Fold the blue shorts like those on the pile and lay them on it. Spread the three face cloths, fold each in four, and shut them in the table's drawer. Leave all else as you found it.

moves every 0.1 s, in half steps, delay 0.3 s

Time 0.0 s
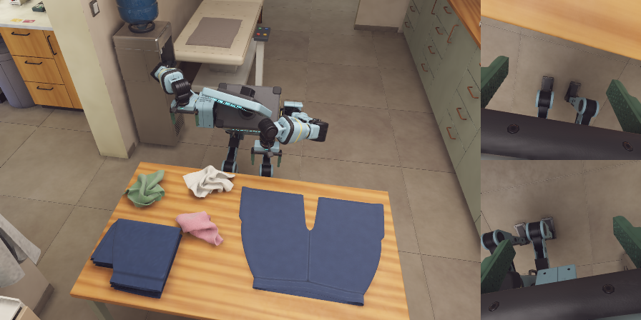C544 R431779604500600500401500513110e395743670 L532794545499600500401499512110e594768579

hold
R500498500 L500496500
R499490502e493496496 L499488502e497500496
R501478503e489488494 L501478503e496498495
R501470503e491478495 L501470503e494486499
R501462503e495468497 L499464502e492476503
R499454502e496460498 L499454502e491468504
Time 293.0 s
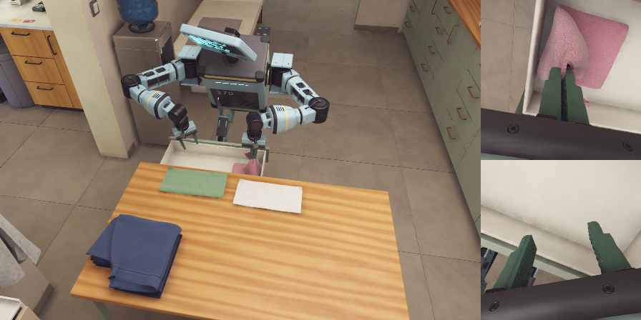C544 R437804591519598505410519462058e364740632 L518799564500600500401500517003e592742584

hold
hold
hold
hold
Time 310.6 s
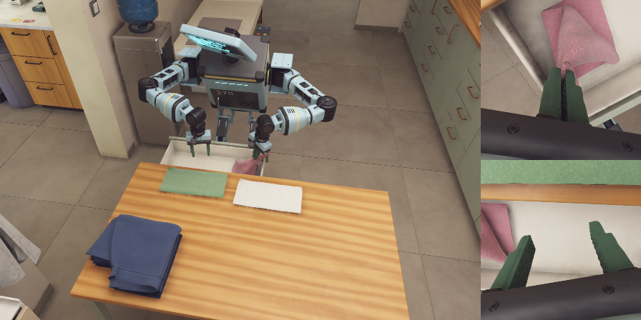C544 R456790556502600491400501491061e392730609 L519800565480598503437485576002e602744590

R554504444497512505500
R549506444497514505500
R544508446495512506500
R536518447495510504500
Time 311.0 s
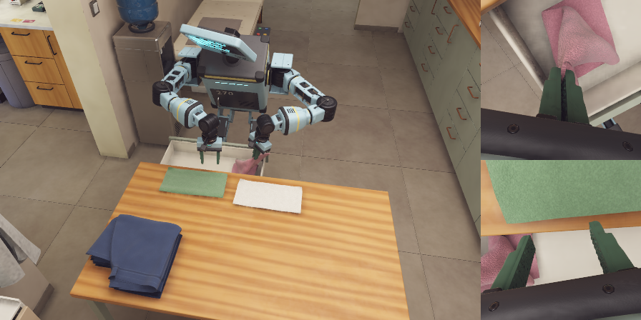C544 R467790543496599489400496501061e410730601 L519800565480598503437485576002e602744590

R530530450498508504500
R520536461499506502500
R513532471
R504520484499502502500
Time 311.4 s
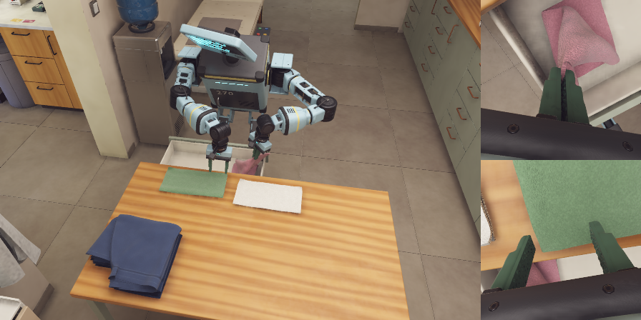C544 R476792532491599487401493509061e430733598 L519800565480598503437485576002e602744590

hold
hold
hold
R500500500 L501500503
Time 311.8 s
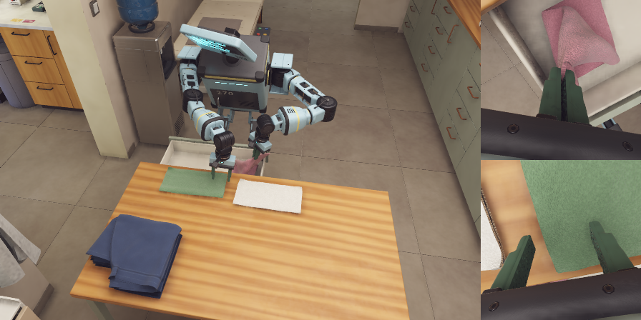C544 R479798526489599488401491513061e445739598 L519800565480598503437485576002e602744590

R502500505 L501500507 B503500500
R502500510 L501500512 B506500500
R502502514 L502502514 B508500500
R503502520 L504502518 B510500500
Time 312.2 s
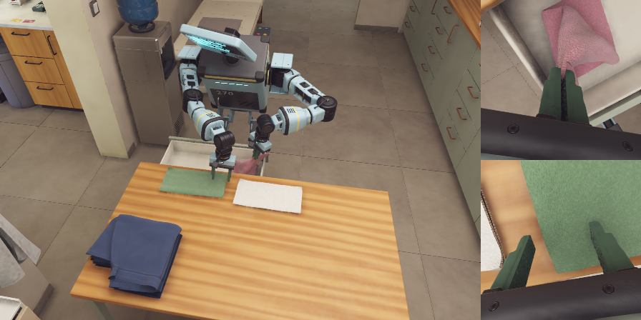C544 R479798526489599487401491513061e445739598 L519800565480598503436485576002e602744590

R503498524 L504500522 B512500500
R505498525 L505500525 B513500500
R504500527 L504500527 B514500500
R503500529 L503500529 B514500500
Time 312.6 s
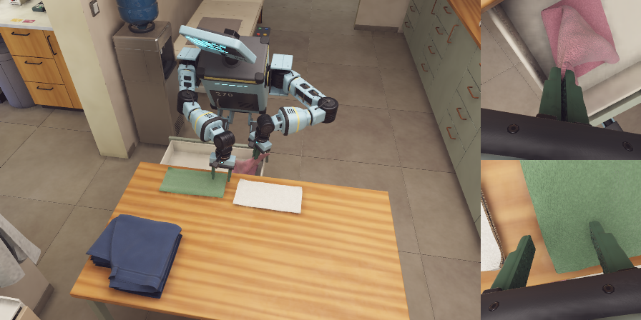C544 R479799526489599487401491513061e439738595 L519800565480598503437485576002e603744588

R505500530 L505500530 B514500500
R506500528 L506500528 B514500500
R505500525 L503500524 B513500500
R502500521500500500500 L502500521 B512501500
